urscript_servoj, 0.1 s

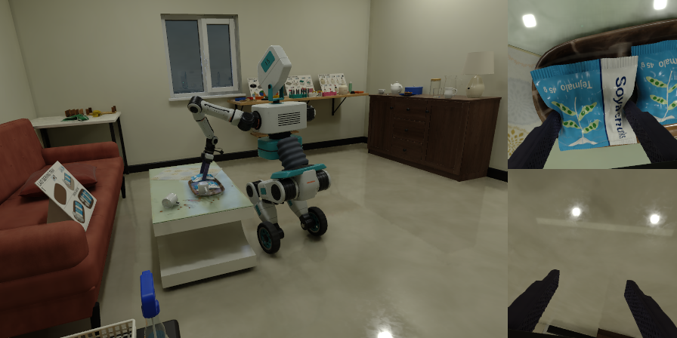R joints 85 44 -97 87 -100 115 -28, 422 -378 137, -35 -49 -80, 91 -37 -17, 90. L joints -45 126 0 126 64 -51 148, 322 451 49, 6 34 -94, -98 19 0, 88. Torso joints 21. Base. Camera -1614 1156 685, 83 -48 -28, -51 -86 -5
servoj([1.4853, 0.7665, -1.7014, 1.5220, -1.7455, 2.0084, -0.4941]) # right
rq_move(76) # right
servoj([-0.7880, 2.1963, -0.0026, 2.1967, 1.1114, -0.8913, 2.5819]) # left
rq_move(79) # left
set_torso([0.021])
set_base([0.000, 0.000, 0.0000])

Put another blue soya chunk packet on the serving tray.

servoj([-0.8584, 2.1846, 0.0298, 2.1738, 1.0661, -0.8849, 2.6119]) # left
rq_move(80) # left
